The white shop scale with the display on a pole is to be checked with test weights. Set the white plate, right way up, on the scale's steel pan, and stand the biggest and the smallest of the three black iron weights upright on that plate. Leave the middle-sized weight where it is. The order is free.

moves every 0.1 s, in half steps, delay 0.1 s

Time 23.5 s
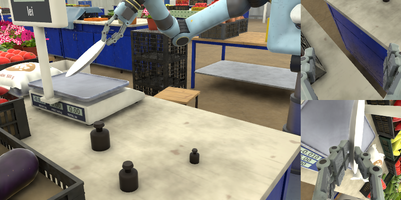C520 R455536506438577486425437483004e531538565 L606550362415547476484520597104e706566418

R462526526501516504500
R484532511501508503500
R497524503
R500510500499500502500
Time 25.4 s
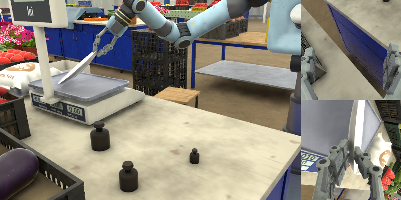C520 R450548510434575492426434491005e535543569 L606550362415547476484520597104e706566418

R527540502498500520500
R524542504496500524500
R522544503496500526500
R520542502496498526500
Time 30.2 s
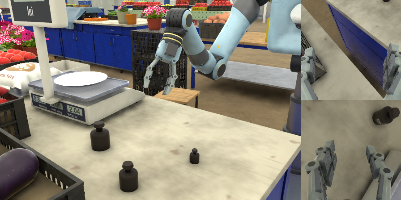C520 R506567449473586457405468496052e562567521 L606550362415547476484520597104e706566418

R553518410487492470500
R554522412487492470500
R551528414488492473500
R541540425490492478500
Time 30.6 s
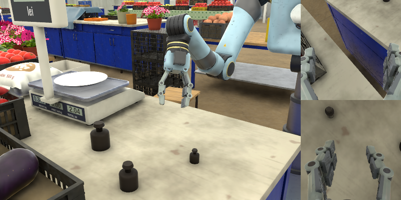C520 R518572429495586449401489492052e567563509 L606550362415547476484520597104e706566418

R531548438491494482500
R517548459495498490500
R507542479497500497500
R500524494
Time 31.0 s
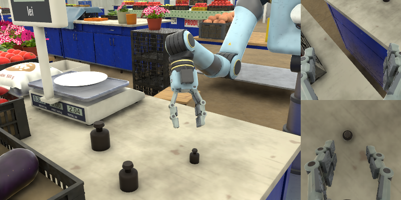C520 R524582417507583445401500488052e570562505 L606550362415547476484520597104e706566418

R497510501
hold
R499500502
R500500500
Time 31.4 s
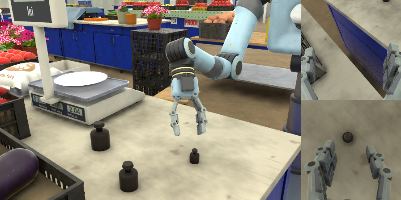C520 R524584416506583444401500488052e570563505 L606550362415547476484520597104e706566418

R504512489
R507524477
R509530471
R509532473
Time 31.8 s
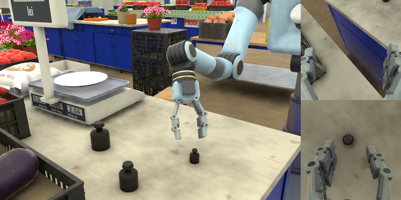C520 R525588413506583445401500488052e571562503 L606550362415547476484520597104e706566418

R507528479
R506524483
R503522484
R502520488500500500500
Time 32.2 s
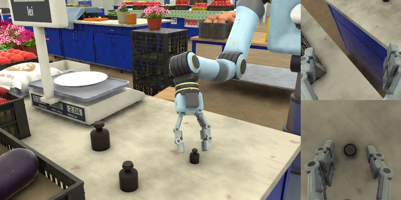C520 R526594408506583445401500488052e572561500 L606549362415547476484520597104e706566418

R502510494
hold
hold
R500498500500500500460
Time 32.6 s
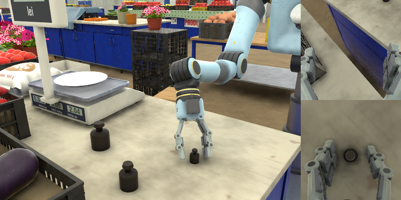C520 R526596407506583445401500488052e573560500 L606549362415547476484520597104e706566418

R500500500500500500460
R500500500500500500460
R499500502500500500460
R500498500500500500467
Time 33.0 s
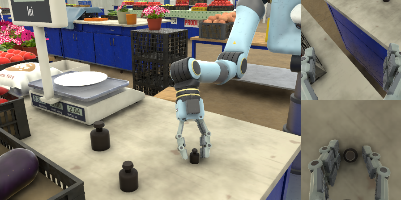C520 R526596407506583445401500488026e572560500 L606550362415547476484520597104e706566418

hold
hold
hold
R499476502
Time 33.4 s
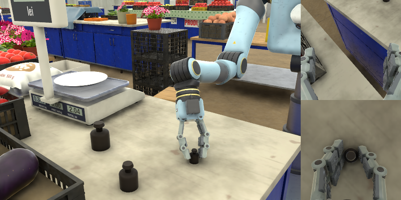C520 R526596406506583445401500488025e572560500 L606550362415547476484520597104e706566418

R498452506500502500500
R486434523500508500500
R471432543500516500500
R455442567500526500500
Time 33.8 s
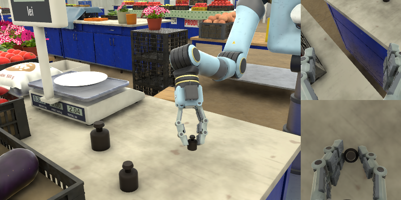C520 R523584411502583444400500495025e571561502 L606550362415547476484520597104e706566418

R446456583500532500500
R442464588500534500500
R441468590501534498500
R439470590501534498500
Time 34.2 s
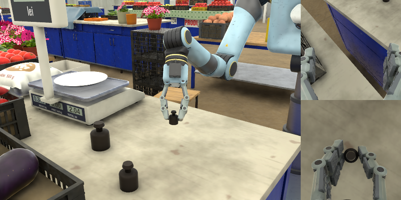C520 R511575430489583445402500520025e565565514 L606550362415547476484520597104e706566418

R437470589500534500500
R434470588500534500500
R430472586500534500500
R427474583500534500500
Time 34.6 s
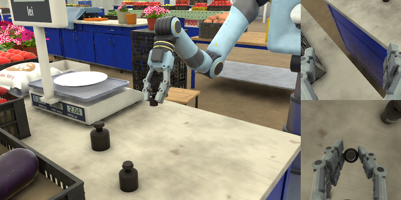C520 R497569449476583450410500544025e555564529 L606549362415547476484520597104e706566418

R425474581500534500500
R422476578500532500500
R419478575501532503500
R416480571501532503500
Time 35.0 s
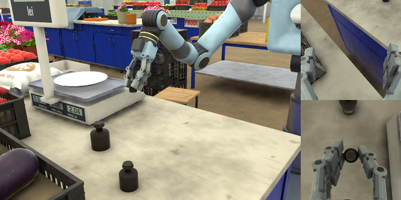C520 R479564466464583457424500565025e545558542 L606549362415547476484520597104e706566418

R414482569500530500500
R413484566500530500500
R409484565501530503500
R410486563501528503500
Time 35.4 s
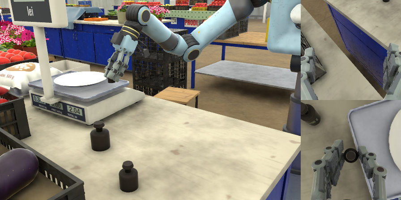C520 R460561481456583467441500580025e537550548 L606549362415547476484520597104e706566418

R408484563499528502500
R408484563499530502500
R409486561501530503500
R409488561501528503500
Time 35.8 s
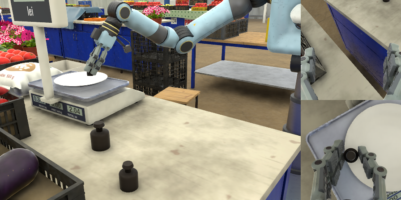C520 R439558494449583477459501591025e531541547 L606549362415547476484520597104e706566418

R412492557502528501500
R428510548501524503500
R449532534501516503500
R473544519501508503500
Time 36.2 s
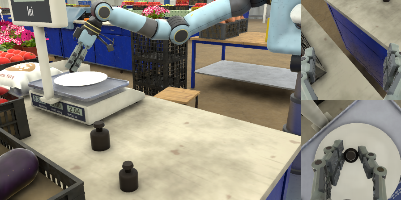C520 R423561505446583486476501597025e527532541 L606550362415547476484520597104e706566418

R492542506
R500526500
hold
R503498499500500500500
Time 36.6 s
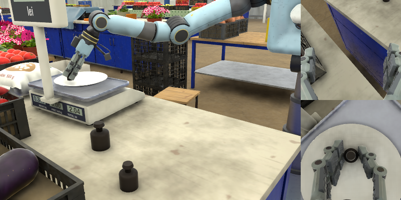C520 R422567506446583487477500597025e527533541 L606550362415547476484520597104e706566418

R503498499
hold
R500504500
R500508500
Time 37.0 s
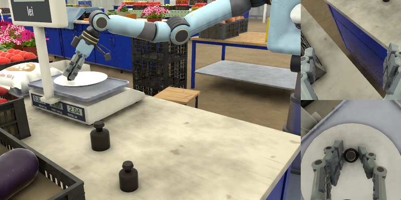C520 R422567506446583487477500597025e527533541 L606549362415547476484520597104e706566418

R502508501
R502508501
R500508500
R500508500
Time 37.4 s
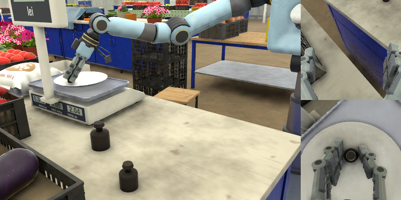C520 R422569506446583487477500597025e527533540 L606549362415547476484520597104e706566418

R502508501
R500498500
R502498501
hold
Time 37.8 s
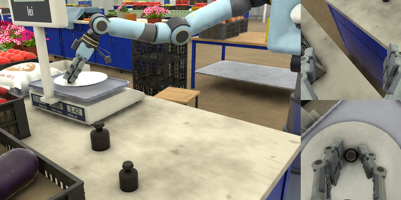C520 R422569506446583487477500597025e527533540 L606550362415547476484520597104e706566418

hold
hold
hold
R500500500500500500515
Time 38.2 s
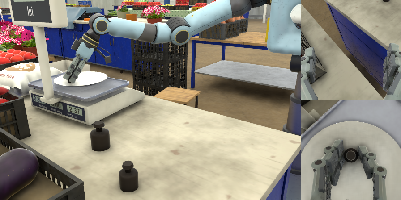C520 R422569506446583487477500597025e528533541 L606550362415547476484520597104e706566418

hold
hold
hold
hold
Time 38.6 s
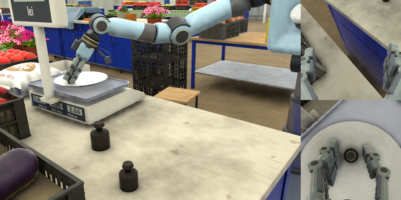C520 R422570506446583487477500597040e528533540 L606550362415547476484520597104e706566418

hold
R510482503
R518462504
R527442507
R534432505
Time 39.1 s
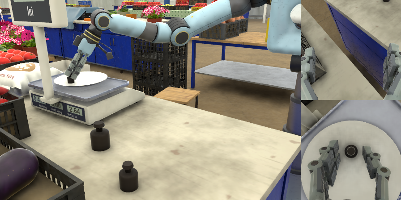C520 R425562506445583487477500597040e528535544 L606550362415547476484520597104e706566418

R545436490500496500500
R555448467500492500540
R560480444500488500540
R560508425497486501540
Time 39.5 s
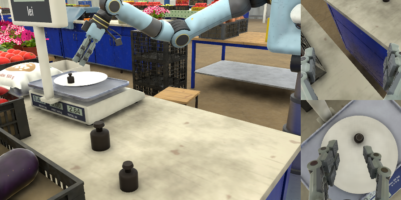C520 R437552500445582484472500596053e530539547 L606549362415547476484520597104e706566418

R559524416497484501531
R558528414499482502500
R558526414497482501500
R559526416497482501500
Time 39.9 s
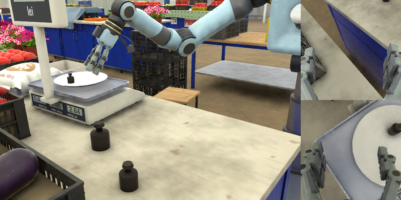C520 R449558481446581477460500592084e536547540 L606550362415547476484520597104e706566418

R559526416497482501500
R556528417499482502500
R556526417499484502500
R557526416497484501500
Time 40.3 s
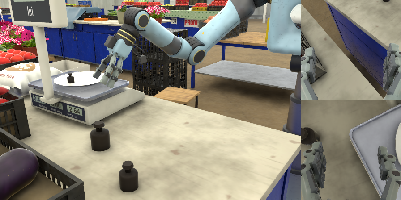C520 R462564463449580469448500586084e543554529 L606550362415547476484520597104e706566418

R556530417497484501500
R551534420499484502500
R538544428499486502500
R526554441497488501500
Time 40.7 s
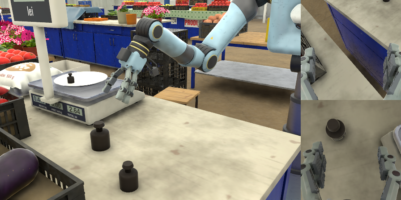C520 R472572445451579463439500579084e552558518 L606550362415547476484520597104e706566418

R510552463
R500542481500498500500
R497524495500498500500
hold
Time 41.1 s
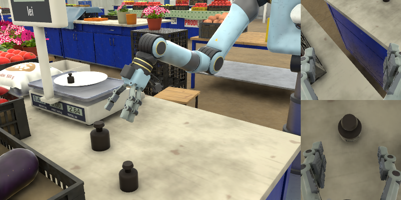C520 R473581440453579461436500577084e555559516 L606550362415547476484520597104e706566418

hold
hold
R483512486
R468528470
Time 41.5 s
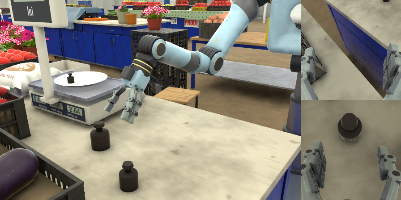C520 R472582439453579461436500577084e554558515 L606549362415547476484520597104e706566418

R459538464
R457538463
R465532472
R477526480
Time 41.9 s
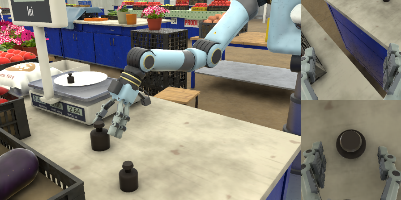C520 R463590431453579461436500577084e550548507 L606550362415547476484520597104e706566418

R483524486
R487520489
R492512493
hold
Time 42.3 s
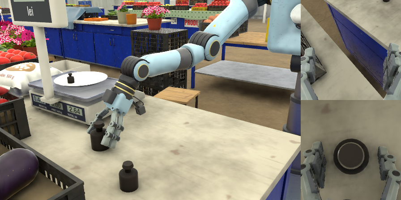C520 R460595429453579461436500577084e547542503 L606550362415547476484520597104e706566418

hold
R502498501500500500460
R500500500500500500460
R500500500500500500460
hold
